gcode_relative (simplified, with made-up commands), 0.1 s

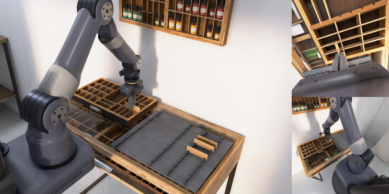R 529 38 65, 0 -1 -100, 100 -1 0, 3. Base. Camera -343 -670 780, 70 50 -51, 60 -80 3

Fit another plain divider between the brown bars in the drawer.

G91 G1 X5.5 Y22.9 Z0.7 A0.0 B0.0 C0.0 S0.0
